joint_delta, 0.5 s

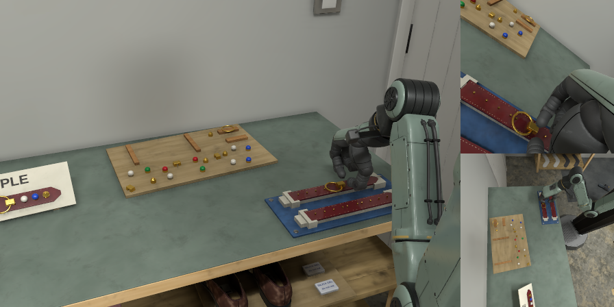R joints 44 7 132 13 -103 -14, 445 -268 890, 0 0 -100, 92 -40 0, 7, tips 22 37 129, 23 75 131, 8 52 89, -13 48 80. Torso joints 577. Base. Camera -10 431 1393, 68 -56 -48, -64 -77 -1

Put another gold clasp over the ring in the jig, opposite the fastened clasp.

R412543476455490553500t500499500i500500499m500500500r500500500 B500500500
